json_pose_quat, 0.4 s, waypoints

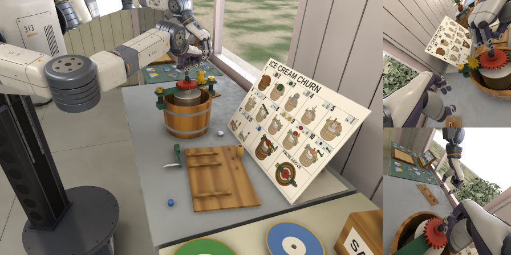R 569 138 1008, 2 23 -97, 33 92 22, 0, tips 21 44 80, 17 48 125, 6 44 74, -10 40 66, -22 39 60. L 591 319 1012, 0 0 -100, -91 41 0, 34, tips 15 -22 124, 24 -71 125, 6 -71 126, -10 -40 66, -22 -39 59. Base. Camera 724 -758 1341, -13 84 -53, 99 15 0
{"right": {"position": [0.569, 0.138, 1.008], "rotation": [0.012, -0.167, -0.979, -0.116], "gripper": 0.000, "thumb": [0.021, 0.044, 0.080], "index": [0.017, 0.048, 0.125], "middle": [0.006, 0.044, 0.074], "ring": [-0.010, 0.040, 0.066], "little": [-0.022, 0.039, 0.060]}, "left": {"position": [0.591, 0.319, 1.012], "rotation": [0.001, -0.545, 0.838, -0.001], "gripper": 0.034, "thumb": [0.015, -0.022, 0.124], "index": [0.024, -0.071, 0.125], "middle": [0.006, -0.071, 0.126], "ring": [-0.010, -0.040, 0.066], "little": [-0.022, -0.039, 0.059]}, "base": [0.000, 0.000, 0.000]}

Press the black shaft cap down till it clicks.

{"right": {"position": [0.570, 0.140, 1.003], "rotation": [0.011, -0.162, -0.980, -0.112], "ring": [-0.010, 0.040, 0.067], "little": [-0.022, 0.039, 0.059]}, "left": {"thumb": [0.015, -0.022, 0.125], "little": [-0.021, -0.039, 0.059]}}
